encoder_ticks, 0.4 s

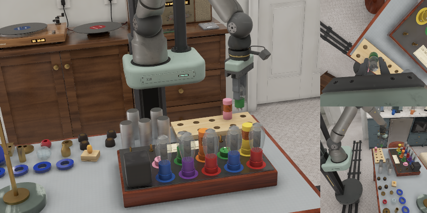R joints -16 34 13 103 -10 45 -12, 505 228 140, 0 0 -100, 72 -69 0, 30. Torso joints 509. Base. Camera 1767 -186 675, -91 11 -39, 15 99 -7
1862,2435,2192,3214,1935,2557,1910,30,509,0,0,2048

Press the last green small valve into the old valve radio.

1930,2502,2187,3048,1938,2655,1820,1,509,0,0,2048
